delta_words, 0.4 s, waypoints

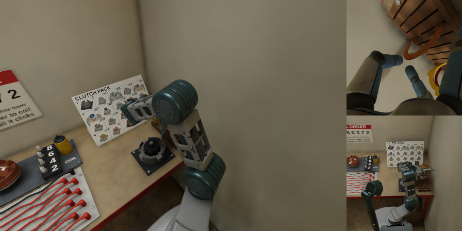R 21 553 629, 55 70 46, -64 0 77, 13, tips 0 -16 157, 124 0 138, 0 16 158, -124 0 138. Base. Camera 1564, 0 64 77, 100 0 0

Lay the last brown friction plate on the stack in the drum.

R left 2 down 23 away 1 tipnear 1 tipright 1 close 1t500500499i500500500m500499499r500500500 B500500500
